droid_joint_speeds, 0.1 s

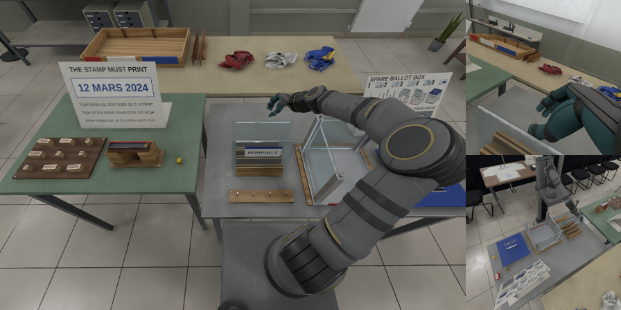R joints 57 38 56 102 15 19 -23, 573 12 290, 5 49 -87, 100 1 7, 24, tips 13 21 105, 18 57 105, 3 58 106. Torso joints 579. Base. Head 0 56. Camera 11 158 819, 56 0 -83, 0 -100 0

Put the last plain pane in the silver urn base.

[-0.13, 0.34, -0.10, 0.06, -0.08, -0.33, -0.14, 0.71, 0.000, 0.000, 0.000, 0.000, 0.000, 0.000, 0.000, 0.000, 0.000, 0.000, 0.000, 0.000, 0.00, 0.00, 0.00]
